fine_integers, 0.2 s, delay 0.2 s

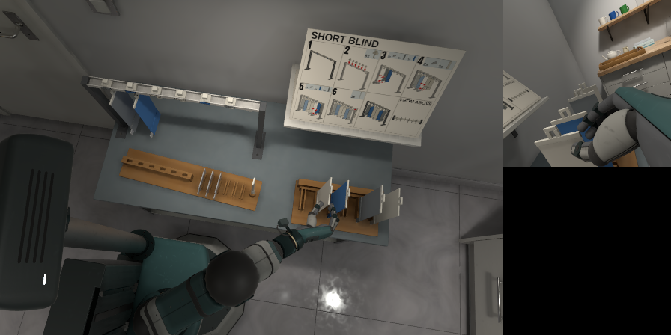R 474 374 255, 22 90 -37, 98 -20 8, 16, tips 15 31 125, 21 62 126, 4 62 125. Base. Camera 259 166 1316, -3 27 -96, 99 15 1
47422,37385,25469,-16413,-14188,-11932,1601,1457,3146,12466,2089,6249,12571,370,6245,12534,0,0,0

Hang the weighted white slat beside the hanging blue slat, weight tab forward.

48063,40453,24253,-16098,-14287,-11695,1605,1469,3140,12471,2165,6260,12553,367,6277,12526,13,0,2
